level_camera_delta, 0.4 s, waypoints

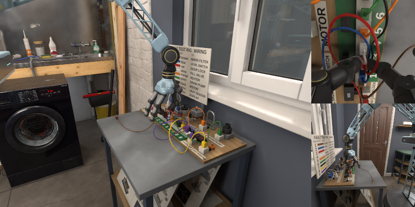R 45 383 864, -6 100 -2, -88 -6 -47, 5, tips 0 -14 175, 30 95 176, 0 14 178, -30 95 176. Base. Camera 447, -1 36 93, 100 2 0

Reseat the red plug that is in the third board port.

R500511500500500500495t500519491i500500500m500467483r500500500 B500500501
